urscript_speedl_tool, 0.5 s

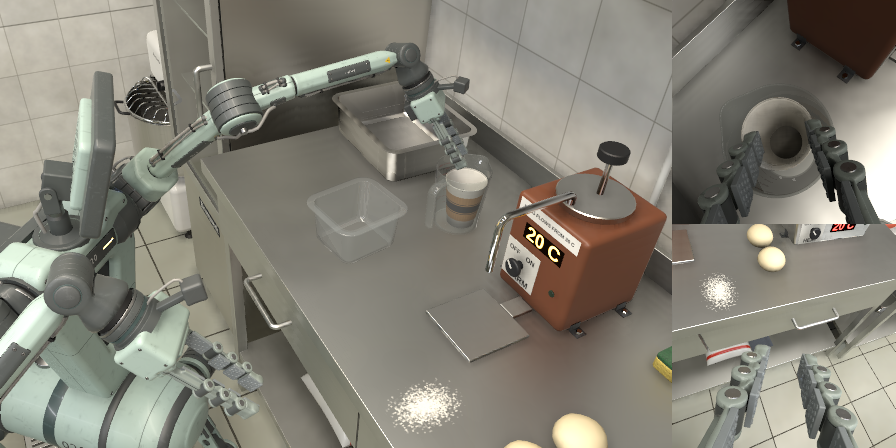R -92 666 507, 71 70 -2, -4 1 -100, 28. L 278 734 1172, 55 83 -10, -17 -1 -99, 41. Camera 918, 2 62 78, 100 -3 0

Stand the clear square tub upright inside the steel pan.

speedl(in_tool([0.000, 0.000, 0.000, 0.00, 0.00, 0.00]), a=5) # right
rq_move(193) # right
speedl(in_tool([-0.098, 0.048, -0.050, -0.46, -0.08, 0.55]), a=5) # left
rq_move(136) # left
